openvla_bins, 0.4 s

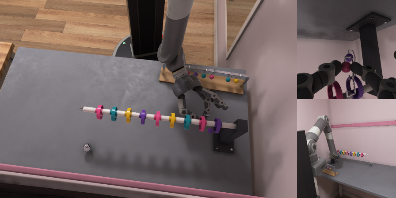R 209 66 894, 45 89 9, 89 -45 3, 14, tips 0 -20 176, 30 94 176, 0 17 178, -30 94 176. Base. Camera 1784, 0 -38 -92

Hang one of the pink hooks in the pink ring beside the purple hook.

128 129 128 129 128 128 0 128 128 128 128 128 128 128 128 128 128 128 128 128 128 128
